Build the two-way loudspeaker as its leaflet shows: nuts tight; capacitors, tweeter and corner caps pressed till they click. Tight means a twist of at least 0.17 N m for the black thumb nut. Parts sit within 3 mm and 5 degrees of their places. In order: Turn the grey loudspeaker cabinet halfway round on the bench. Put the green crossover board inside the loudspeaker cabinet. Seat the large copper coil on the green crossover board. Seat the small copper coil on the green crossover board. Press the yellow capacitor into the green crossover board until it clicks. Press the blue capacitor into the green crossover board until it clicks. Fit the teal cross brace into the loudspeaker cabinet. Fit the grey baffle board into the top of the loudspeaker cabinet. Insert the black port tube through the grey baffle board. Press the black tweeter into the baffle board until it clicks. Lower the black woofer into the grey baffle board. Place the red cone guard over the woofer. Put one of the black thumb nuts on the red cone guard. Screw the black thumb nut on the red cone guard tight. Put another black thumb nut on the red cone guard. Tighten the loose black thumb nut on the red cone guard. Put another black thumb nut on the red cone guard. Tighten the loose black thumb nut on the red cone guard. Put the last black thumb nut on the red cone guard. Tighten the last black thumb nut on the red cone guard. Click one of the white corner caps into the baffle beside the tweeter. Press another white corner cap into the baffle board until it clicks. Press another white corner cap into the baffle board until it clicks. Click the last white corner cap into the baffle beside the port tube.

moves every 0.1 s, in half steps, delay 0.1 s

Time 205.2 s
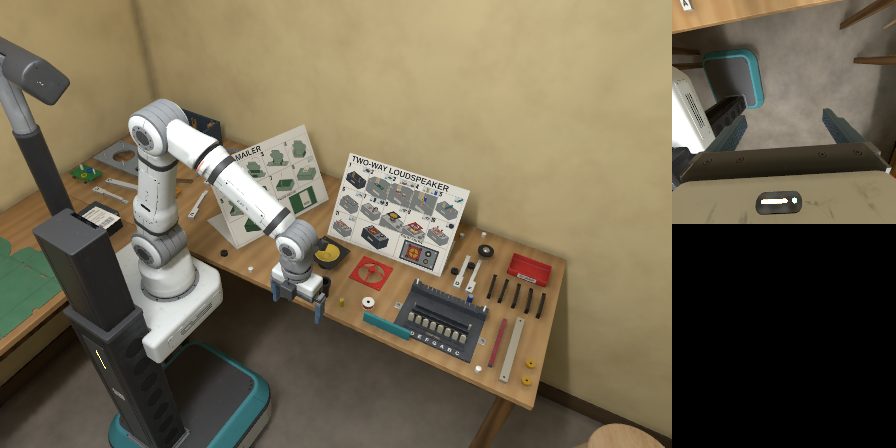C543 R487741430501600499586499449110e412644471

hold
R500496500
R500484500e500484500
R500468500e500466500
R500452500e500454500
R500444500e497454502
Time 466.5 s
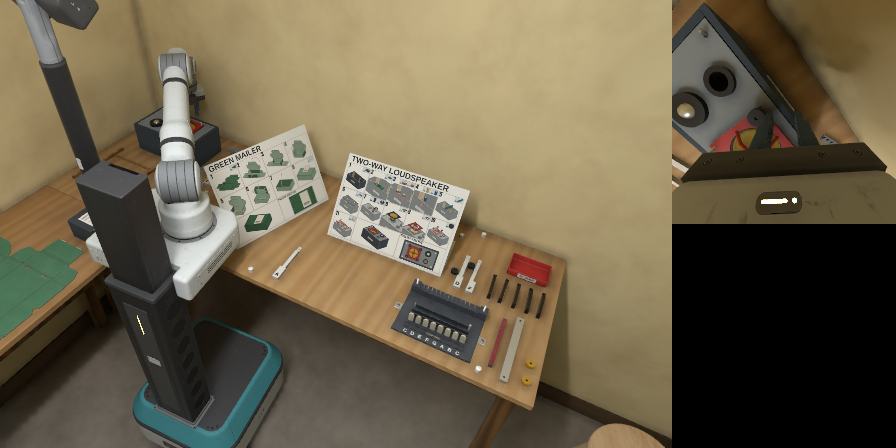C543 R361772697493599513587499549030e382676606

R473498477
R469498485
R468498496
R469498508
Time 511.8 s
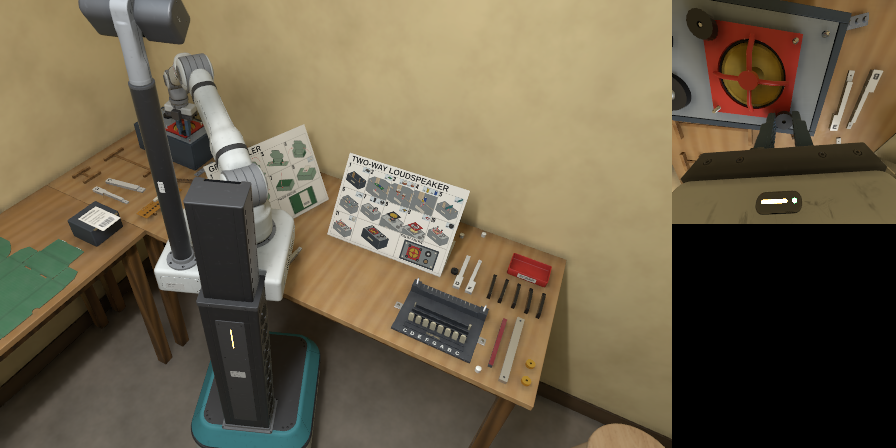C543 R361772663499600501589501454022e401671591

R502502499499618498500
R502502499499618498500
R502502499499618498500
R502502499497620500500
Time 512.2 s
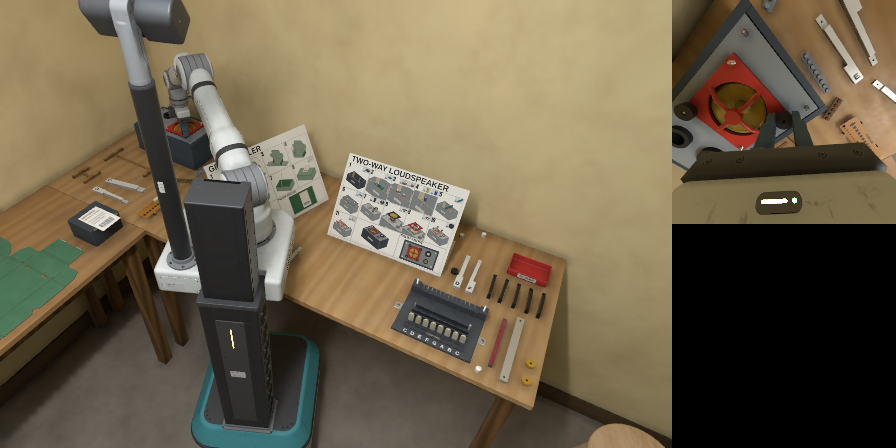C543 R361772663499600501525501403022e401671590

R502502499497620500500
R502502499497618500500
R502502499497610500500
R502502499497572500500
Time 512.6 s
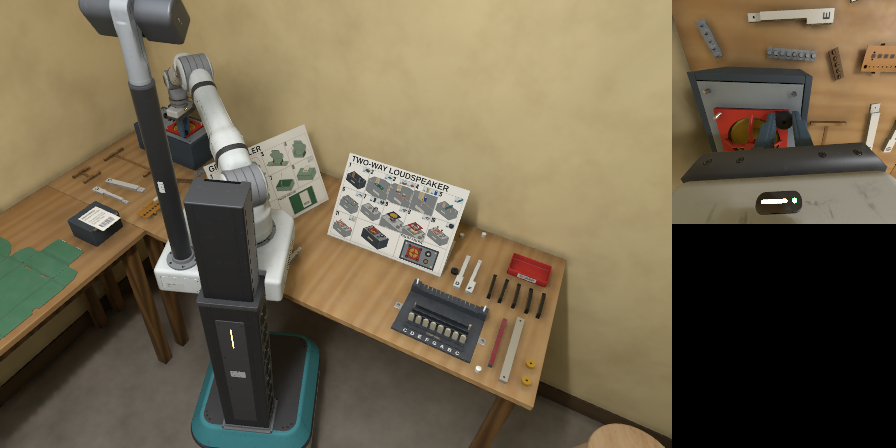C543 R361772663500600501446500416022e401671591

hold
hold
hold
R502502499497500500510
R502502499499500498509
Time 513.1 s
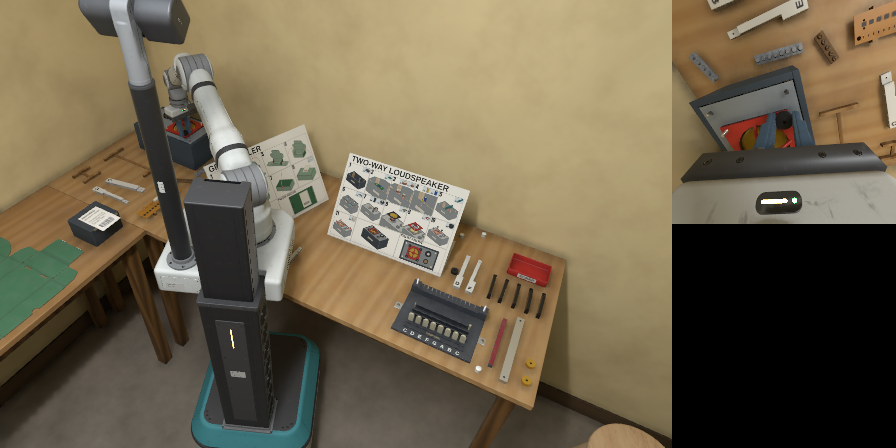C543 R361772663500600500436500423022e401671591

R502502499500500500500
R500500500
hold
hold
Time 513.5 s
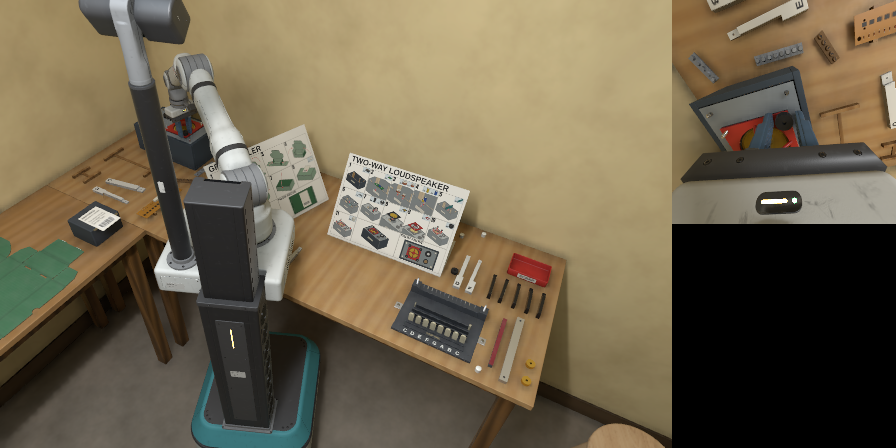C543 R361772663500600500436500423031e401671591

R500500500498476501500
R500500500498430501500
R500500500500396500500
R502498499500384500500
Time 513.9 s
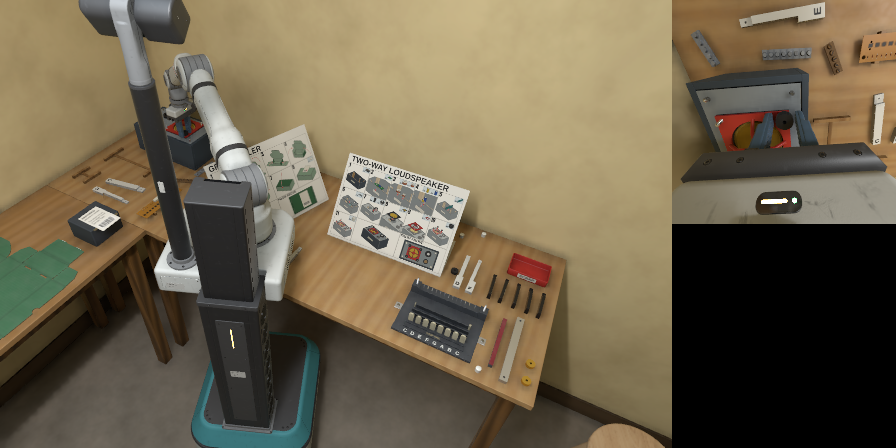C543 R361772664500600500472500404031e401672591

R500498497500384500500
R500498500501384502500
R500500500501382502500
R500498500498382501500
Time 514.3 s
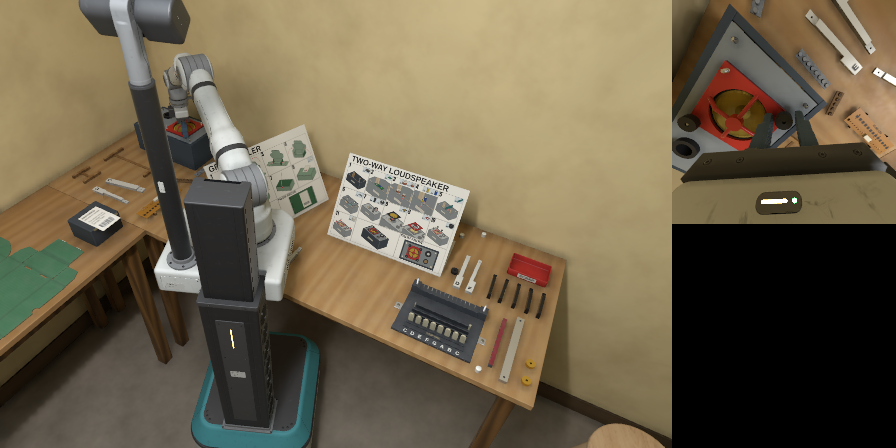C543 R361772663500600500552500415031e401671591

R500498500498382501500
R500498500500382500500
R503500498500408500500
R508500497500452500500
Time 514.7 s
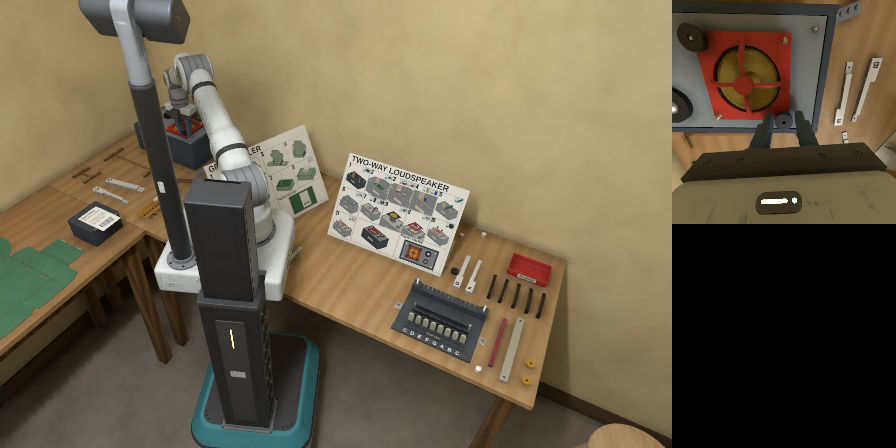C543 R361772663500600500597500476031e401671591

R510500503
R509498516
R514498522
R518500521
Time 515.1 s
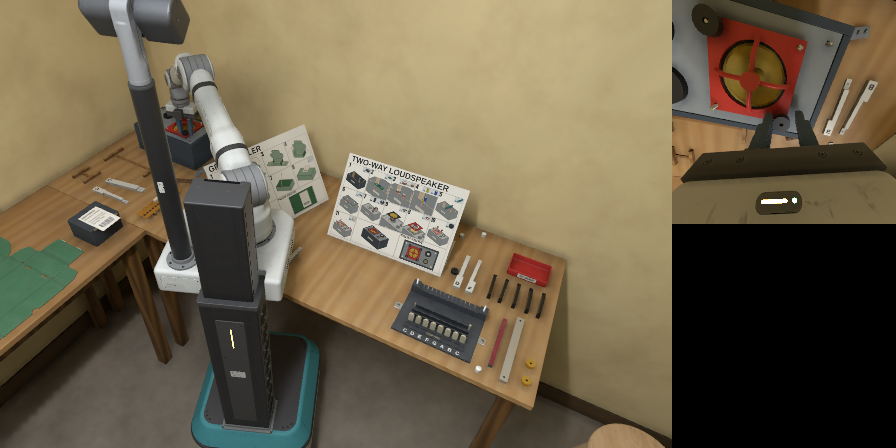C543 R363772665500600500598500482032e402672592

R526500515
R532500504
R532500494
R527498485
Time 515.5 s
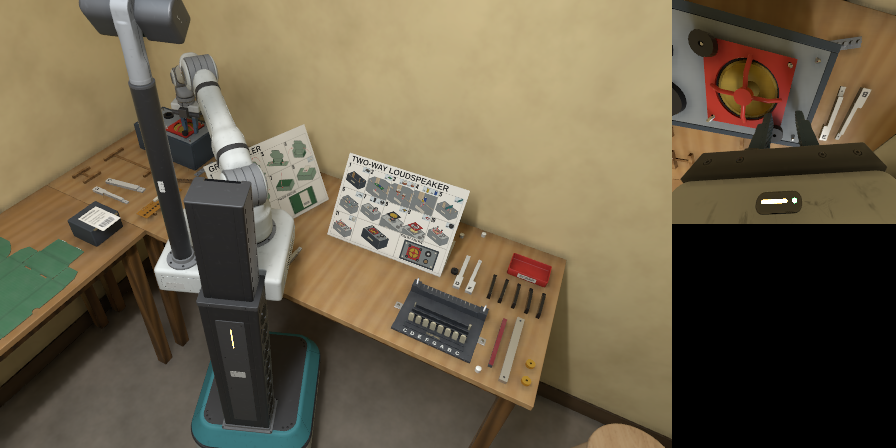C543 R368772667499600500598501482032e405672593

R519498481
R511498475
R502498469
R495498466
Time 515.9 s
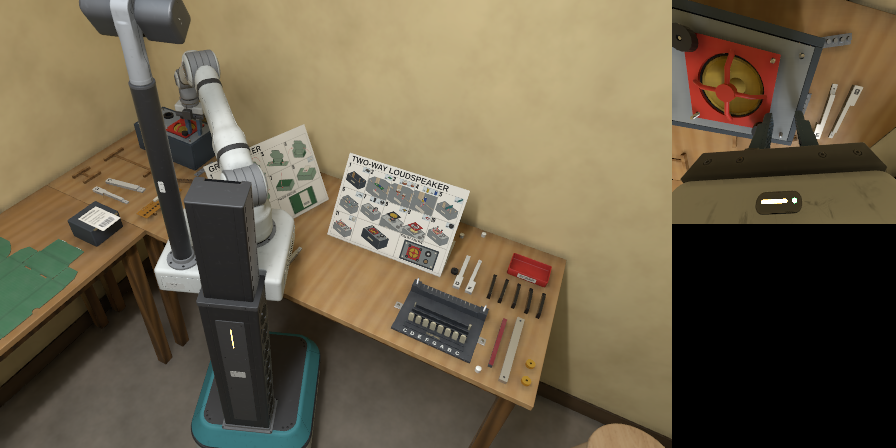C543 R371772663500600500598500482031e406667591

R490498470
R489500471
R483500477
R475500483
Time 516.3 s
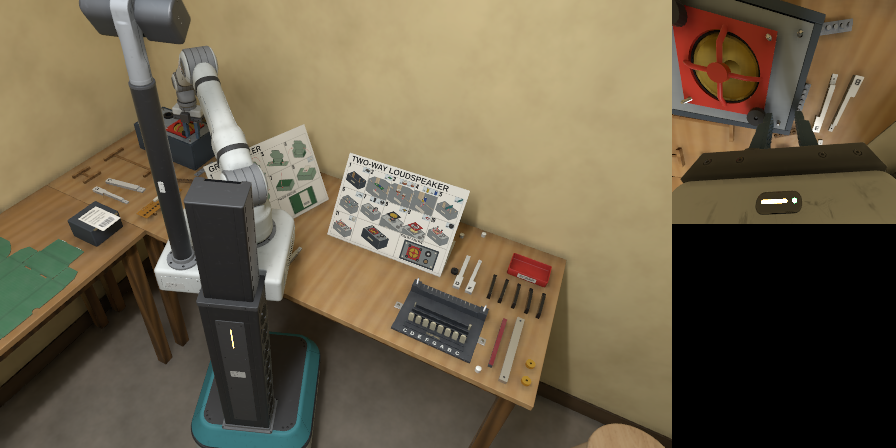C543 R369772658500600500598500482031e405664588

R468500494
R467500502
R472500513
R480500520
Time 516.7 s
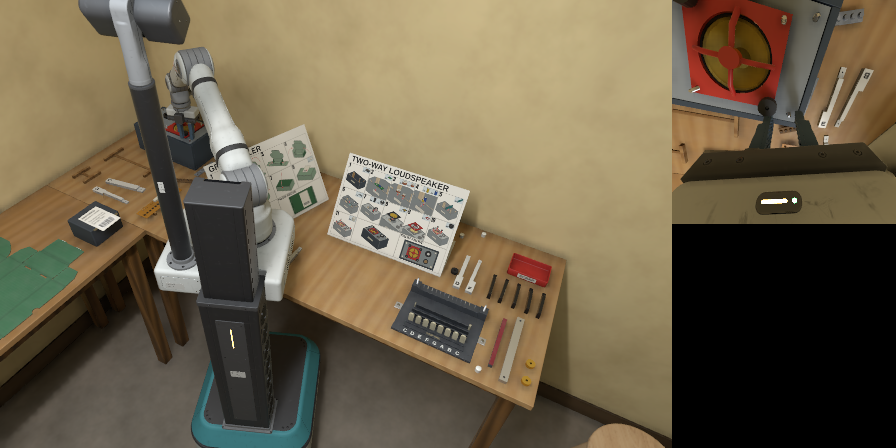C543 R364772657500600499598500482031e402666588

R487500527
R499500533
R506500532
R510500530
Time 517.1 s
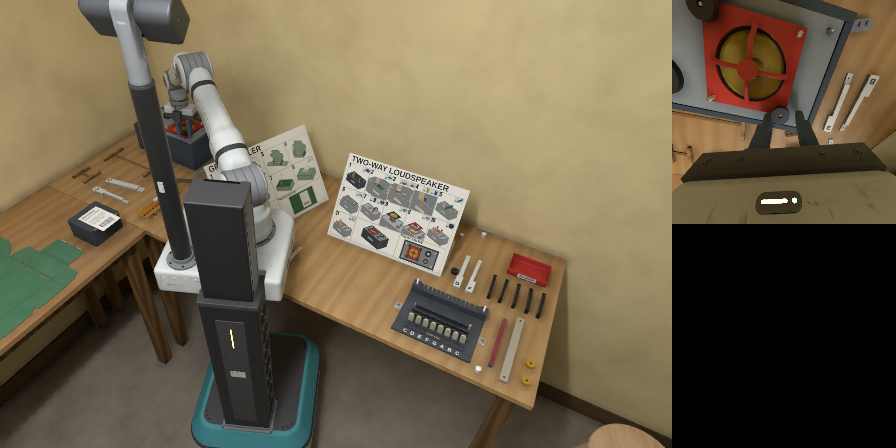C543 R362772663500600499598500482032e402670591

R515500527
R519500523
R527500517
R534500505
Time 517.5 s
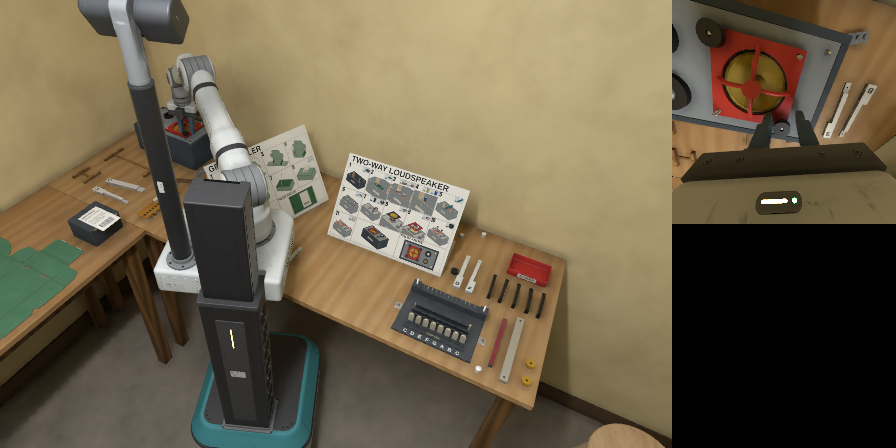C543 R364772668499600500598501482032e403673593

R534500492
R528498487
R519498481
R511498475
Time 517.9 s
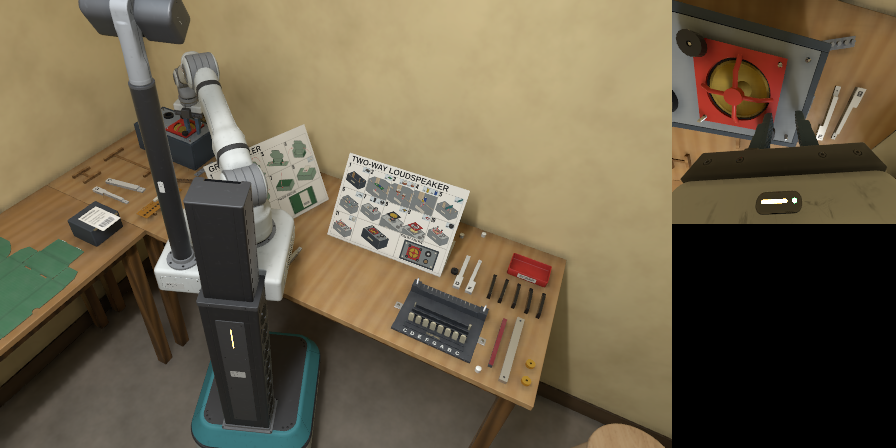C543 R370772666500600500598500482031e406669592

R502498469
R496498468
R490498470
R489500471
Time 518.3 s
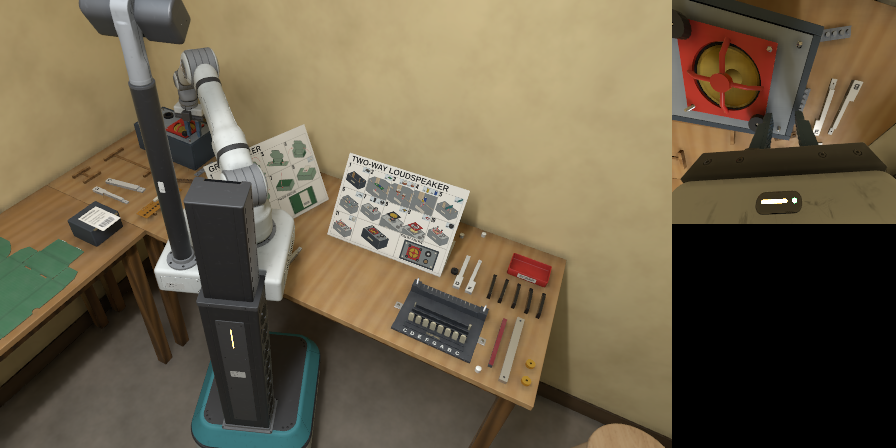C543 R370772660500600500598500482031e406665589

R483500477
R475500483
R469500495
R468500504
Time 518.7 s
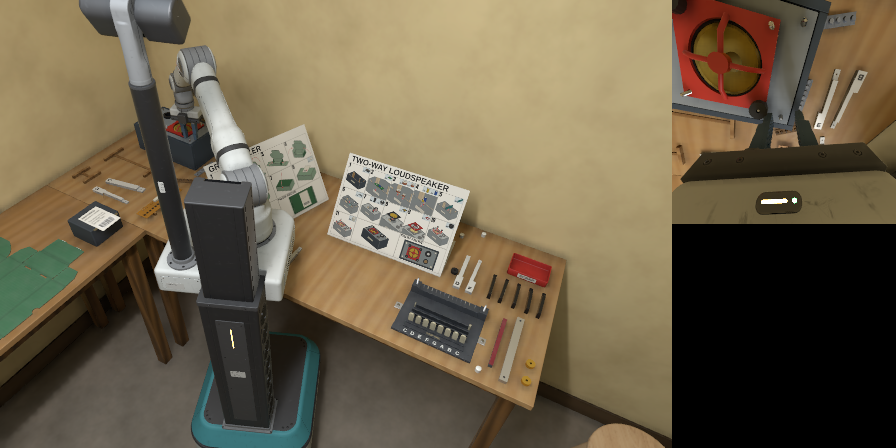C543 R367772657500600500598500482031e404664588

R472500513
R480500520
R487500527
R498500534
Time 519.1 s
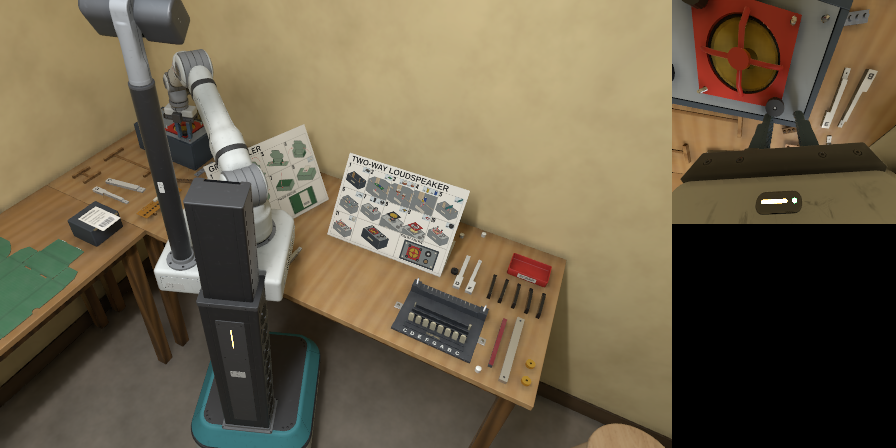C543 R362772659500600499598500482032e401668589

R503500528
R499502516
R498504507
hold
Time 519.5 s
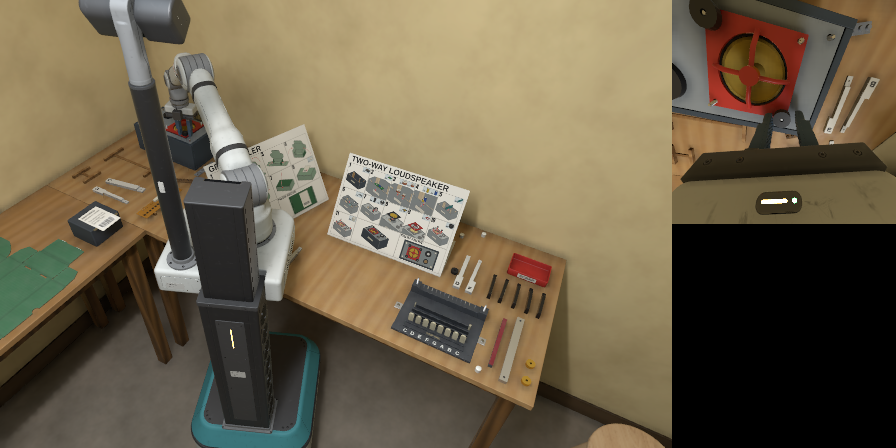C543 R361772663500600500598500482031e401671591

hold
hold
hold
hold
R500498500500456500500
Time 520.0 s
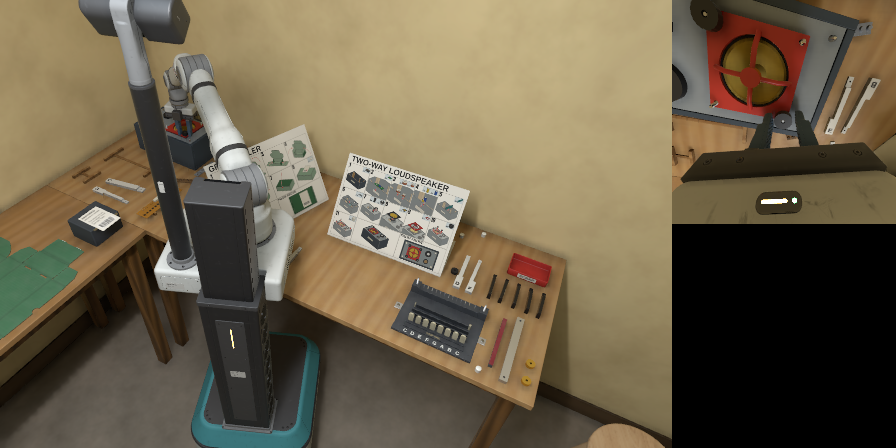C543 R361773663500600500598500482031e401672591

R500498500500410500500
R500498500501388502500
R499500498500388503500
R500500500500388500500
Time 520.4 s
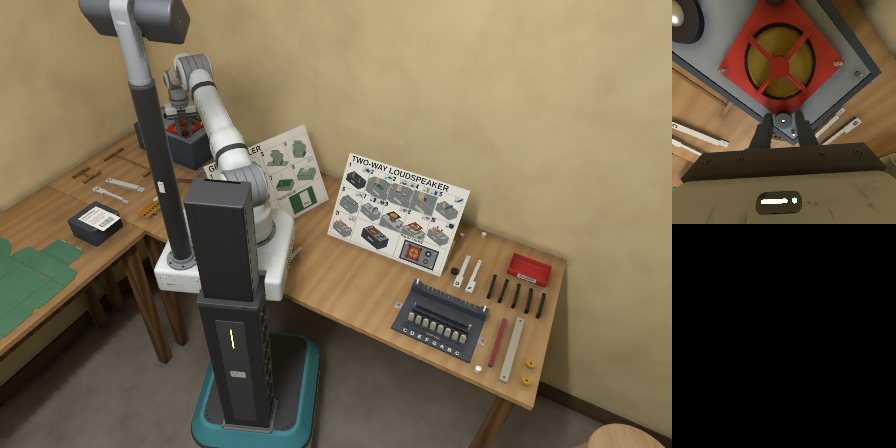C543 R361772663499600500587500549031e401671591

R500500500500388500500
R500500500500388500500
R502500499500388500500
R500500500500386500500
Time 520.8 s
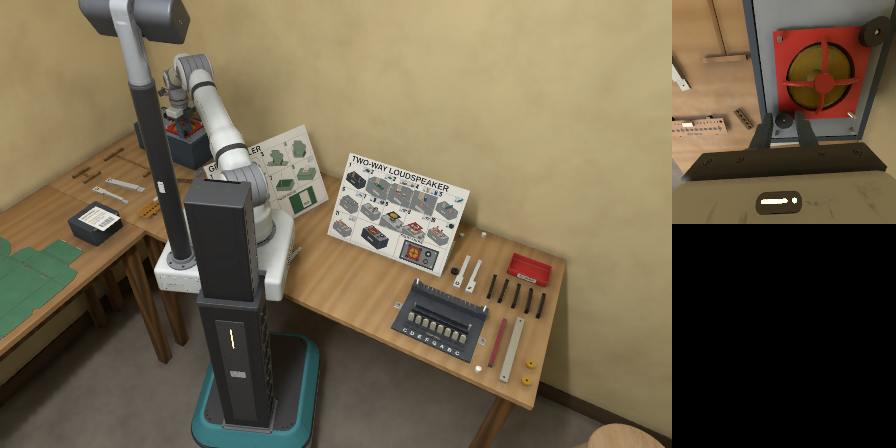C543 R361773663500600500526500597031e401672591

R499498498498386501500
R500498500498388501500
R502500499501388502500
R500500500501388502500
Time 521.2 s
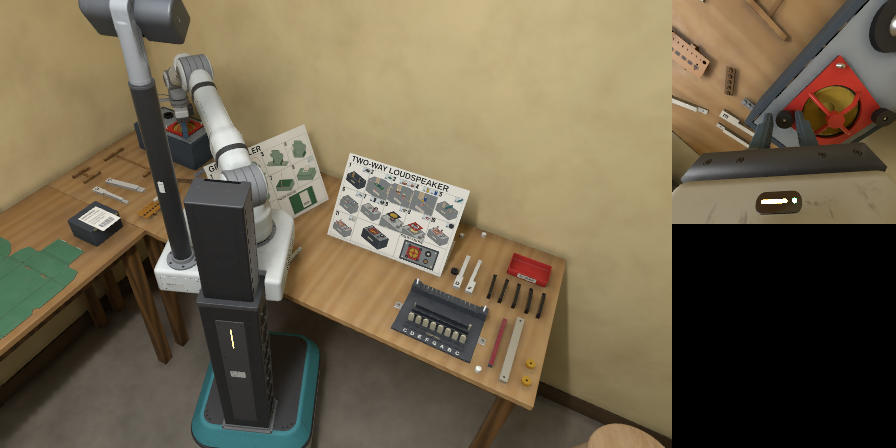C543 R361773663500600500448500586031e401672591

R500500500500388500500
R500498500500388500500
R500500500500386500500
R500498500500386503500
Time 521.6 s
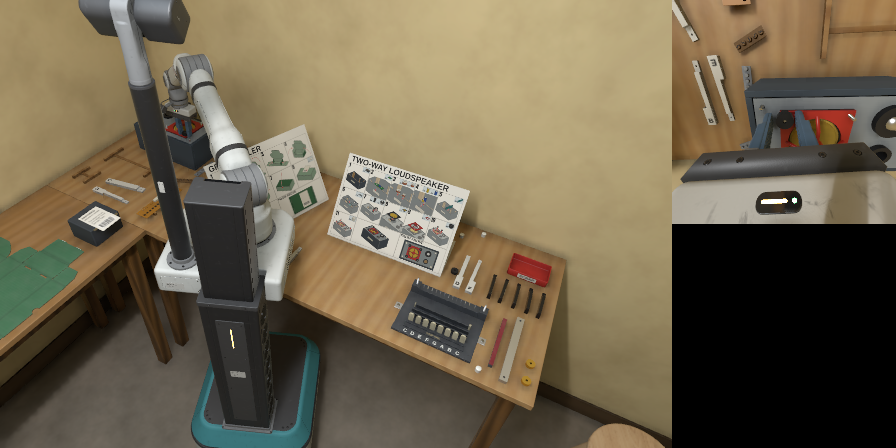C543 R361772663500600500403500522031e401671591

R500500500498394501500
R500500500500432500500
hold
hold
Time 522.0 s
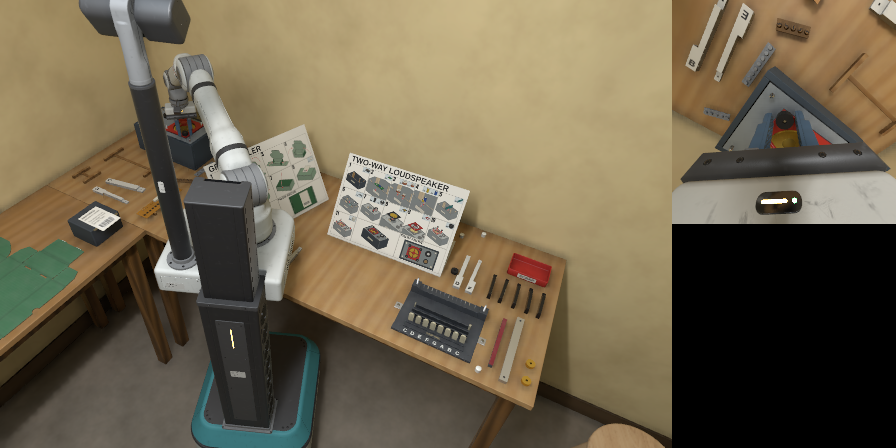C543 R361773663500600500404500472031e401672591

hold
R502500499500500500493
hold
hold
R500498500500500500493
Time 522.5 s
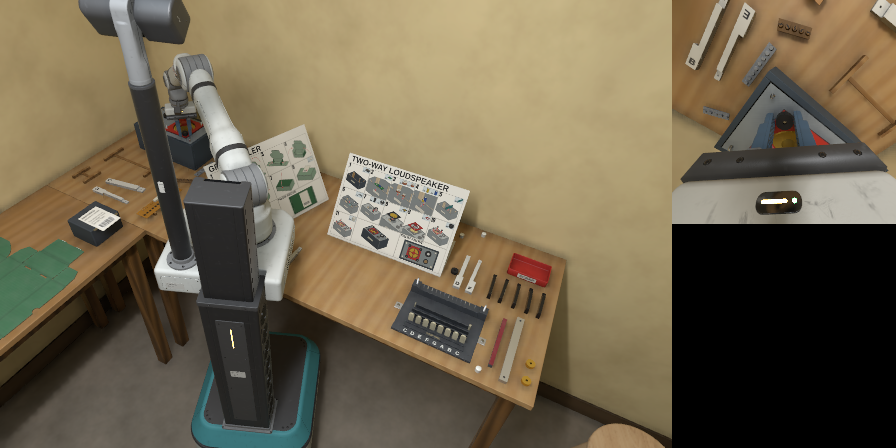C543 R361773663500600500404500472024e401671591

hold
R501498502500500500493
hold
hold
R501498502500508500500
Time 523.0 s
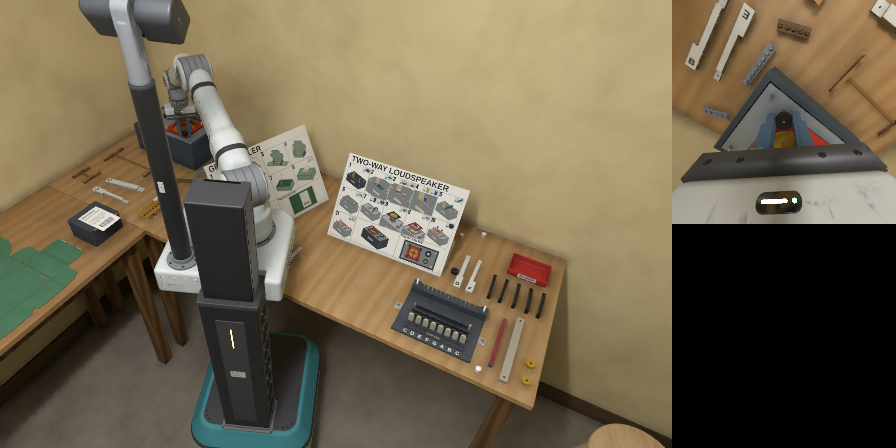C543 R361773663500600500404500472023e401672591

R501498502500546500500
R501498502500588500500
R501498502500612500500
R501498502502618499500
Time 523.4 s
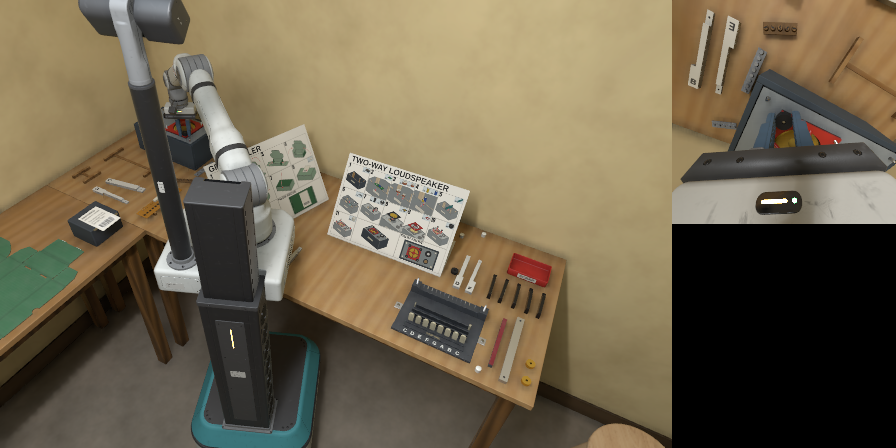C543 R361773663500600500401500512023e401672591

R503498500502618499500
R503498500502618499500
R503498500499618498500
R503498500499618498500
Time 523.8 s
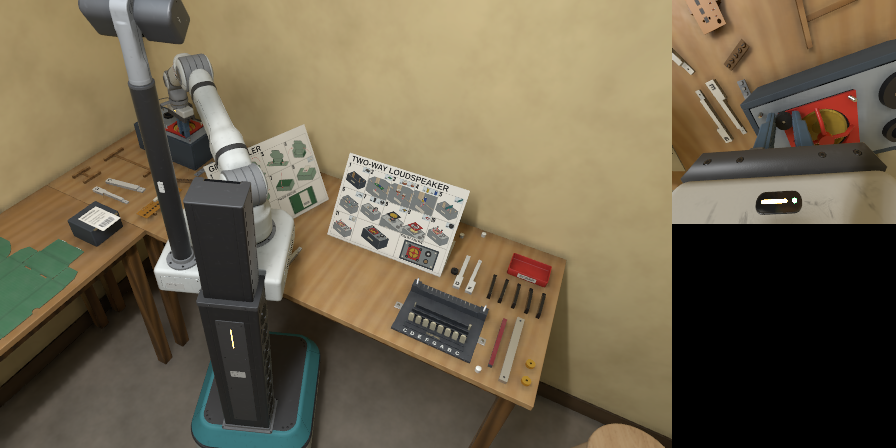C543 R361773663499600500442499581023e401671591

R503500500499618498500
R502500499500618497500
R502500499500618497500
R502500499499618498500
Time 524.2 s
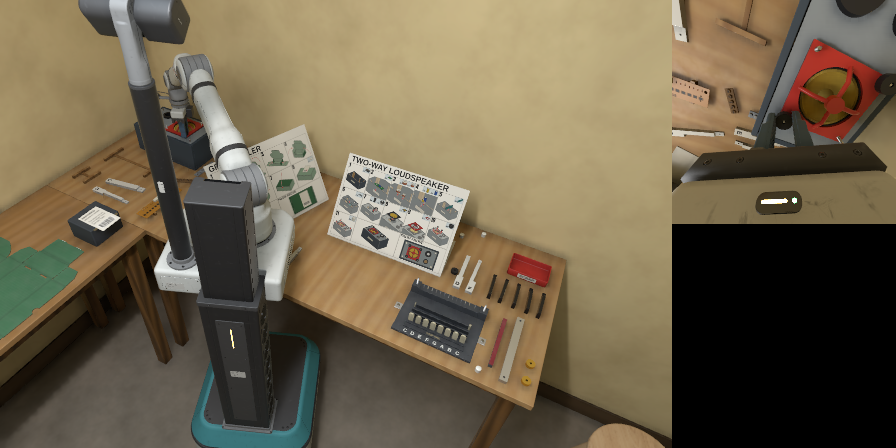C543 R361773663500600500521500598023e401672591

R502500499499616498500
R502500499499616498500
R502500499499618498500
R502500499500618500500
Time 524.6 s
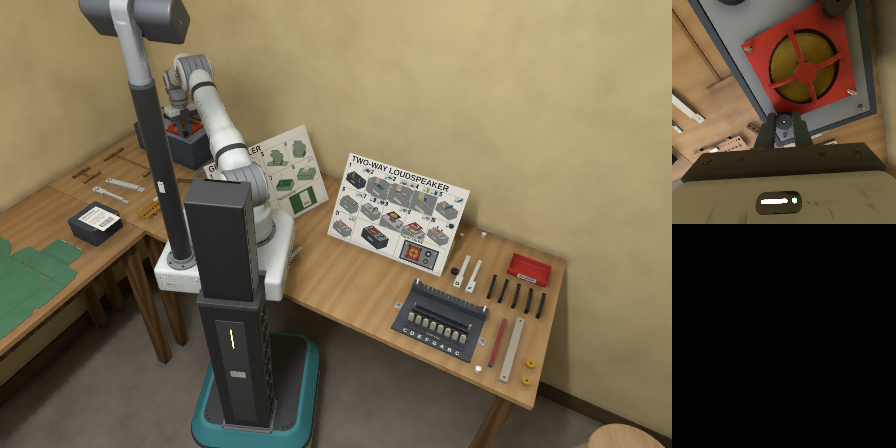C543 R361773663500600500586500551023e401672591

R502500499500618500500
R500500497500618500500
R500500497499618498500
R502500499499618498500
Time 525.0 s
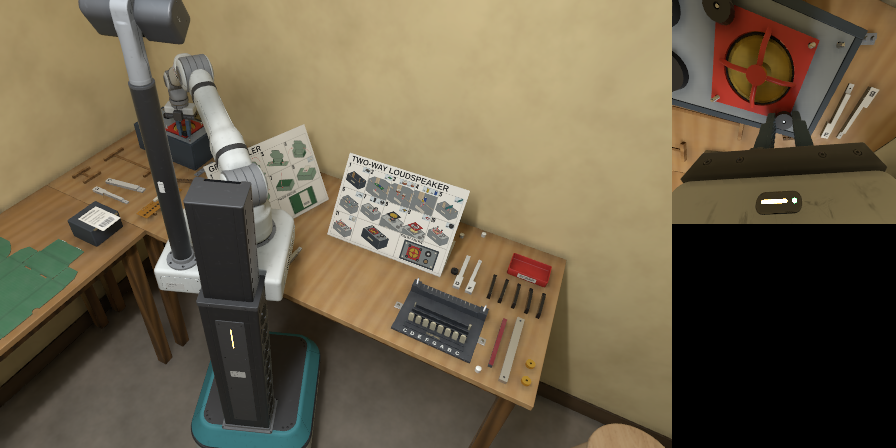C543 R361773663500600500596501472023e401671591

R500500500499620498500
R503500500502622499500
R502500499502620499493
R499500498500612500500
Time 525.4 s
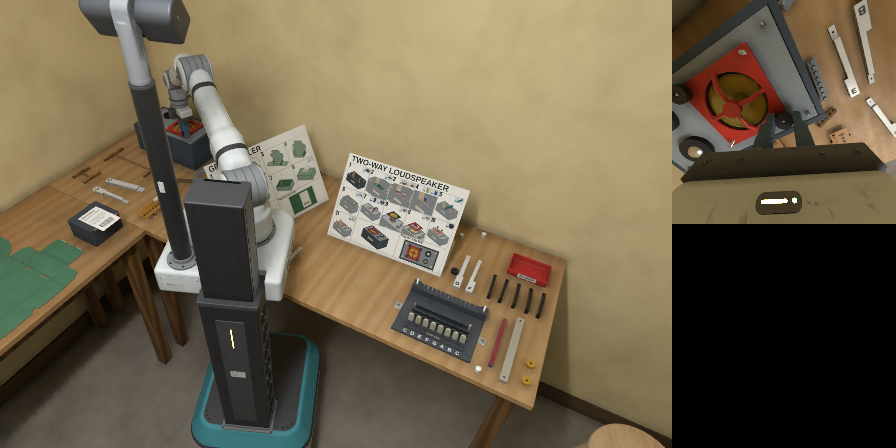C543 R361773663500600500543500410024e401671591

R500500500500572500500
R502500499500532500500
hold
R500500500499504498493
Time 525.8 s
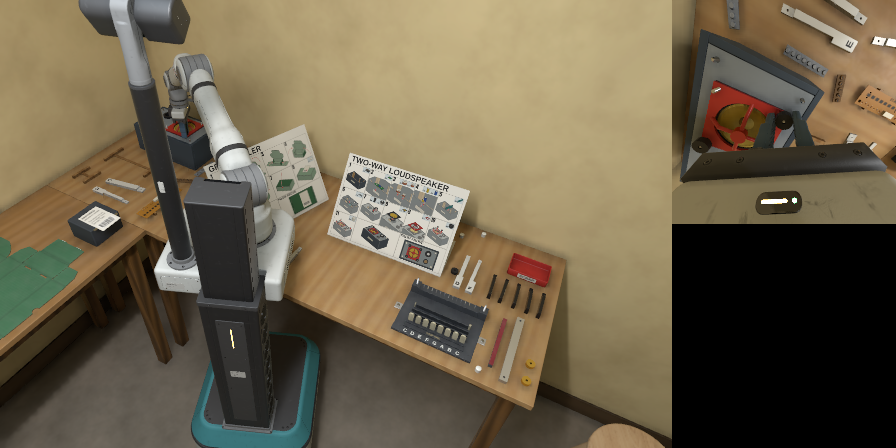C543 R361773663500600500503500400024e401671591

R500500500499502498504
hold
hold
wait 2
R500500500500532500500
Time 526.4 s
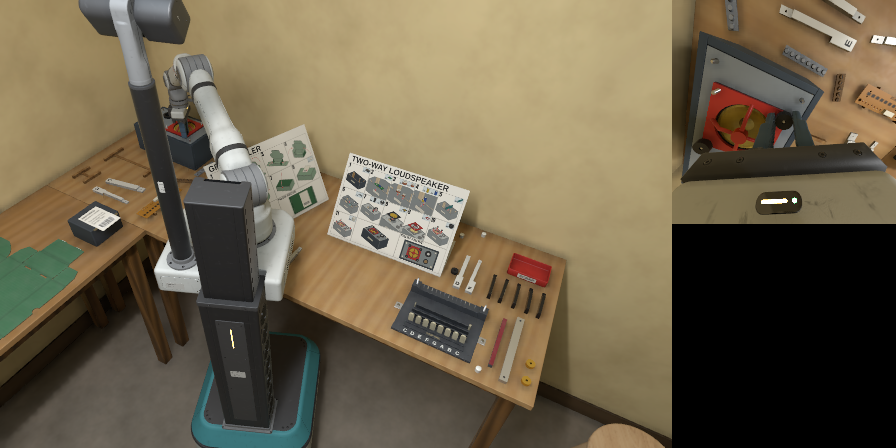C543 R361773663500600500503500400024e401672591

R500500500500566500500
R500500500500582500500
R500500500500582500500
R500500500500582500500
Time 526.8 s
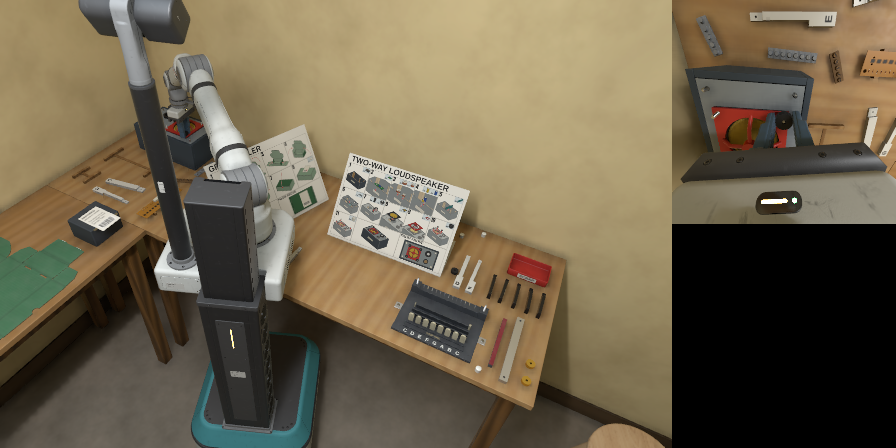C543 R361773663500600500454500411024e401672591

R500500500500578500500
R500500500500554500500
R500500500502522499504
hold
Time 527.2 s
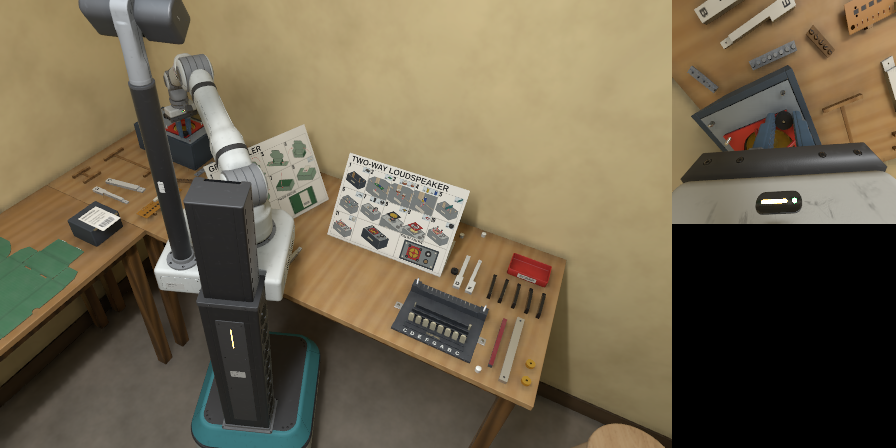C543 R361773663500600500425500434024e401672591

R500500500500502500500
R500498500500502500504
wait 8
R500498500500500500500
hold
hold
R500498500500500500514
hold
hold
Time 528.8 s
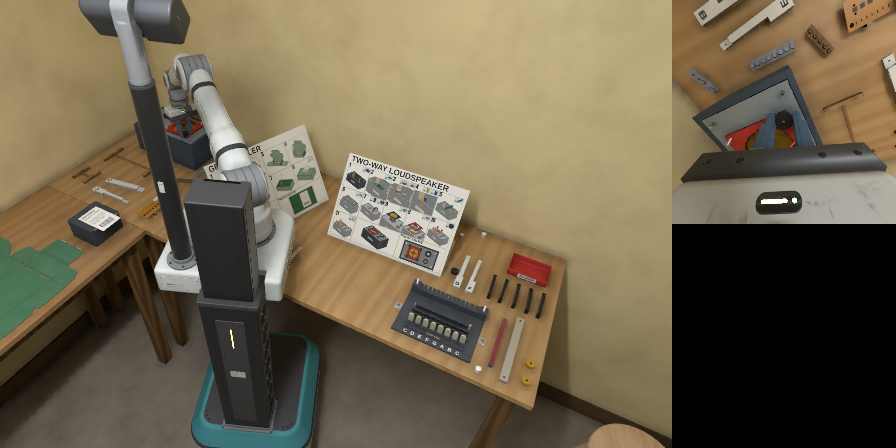C543 R361773663500600500425500434024e401672591

hold
hold
hold
R502494499
R502484499
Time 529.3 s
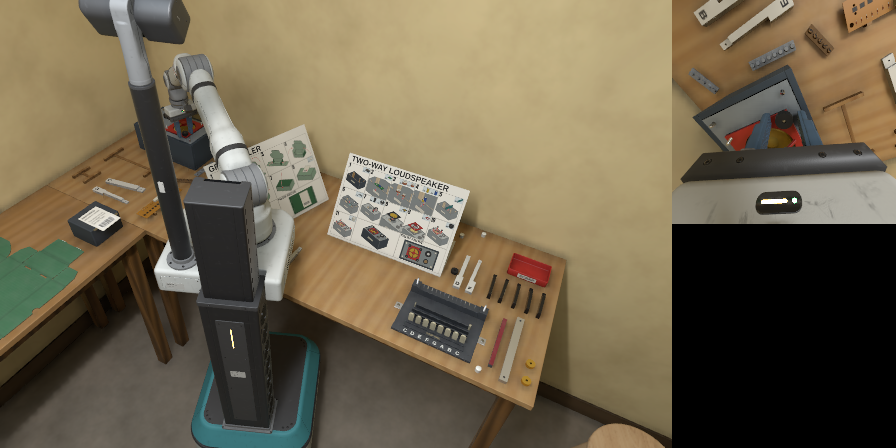C543 R361773663500600500425500434038e401671591

R503468498
R505450496
R521436485
R544426468
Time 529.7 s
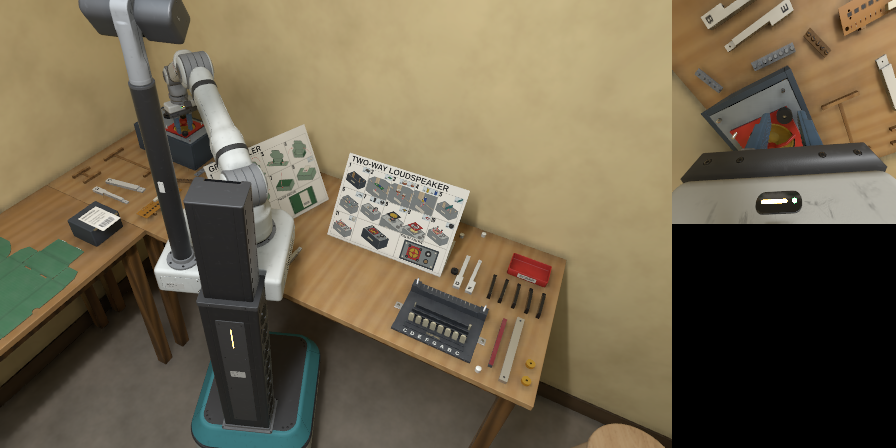C543 R362765663500600500425500434038e403665588

R566426454
R577430446
R583440441
R587446439
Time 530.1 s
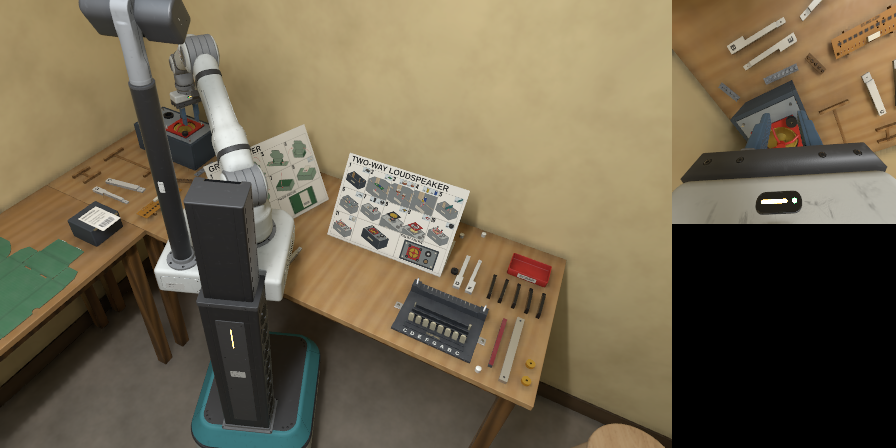C543 R376751653499600500425500434038e413646578

R587448436
R588452438
R588456438
R590462437
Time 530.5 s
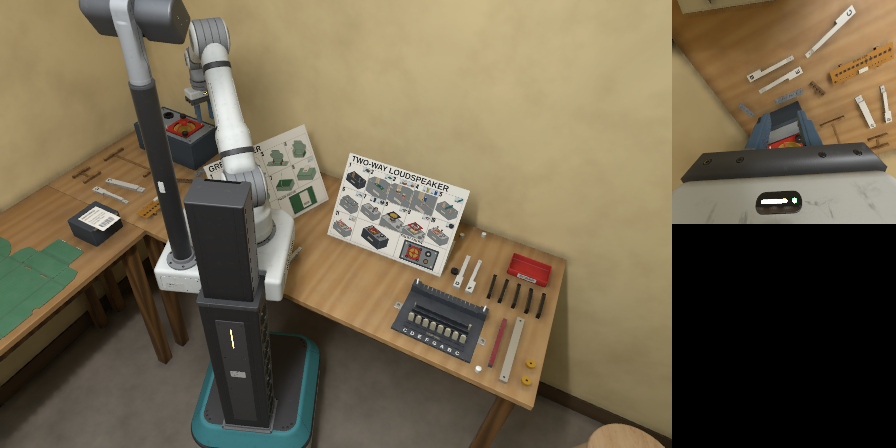C543 R394741641499600500425500434038e424632565

R593468434
R596474435
R596480435
R596484435
